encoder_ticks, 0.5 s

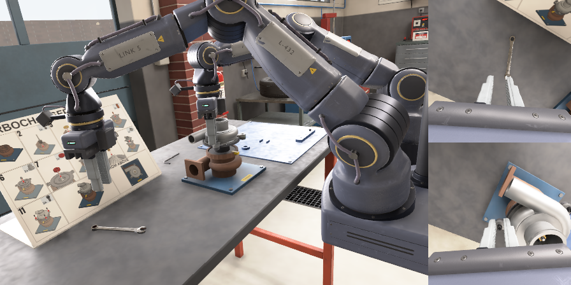R joints -26 65 41 62 132 -84 36, 460 163 138, 0 1 -100, 52 -86 -1, 14. L joints -6 45 -63 65 26 75 -21, 509 480 138, 0 -1 -100, 43 -90 1, 22. Torso joints 516. Base. Camera -55 775 394, 61 -73 -32, -78 -61 -10
1755,2787,2511,2750,3545,1091,2455,14,1985,2562,1334,2793,2342,2901,1809,22,516,0,0,2048

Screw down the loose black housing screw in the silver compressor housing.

1783,2820,2606,2755,3464,1050,1859,14,1985,2562,1334,2793,2342,2901,1809,22,516,0,0,2048
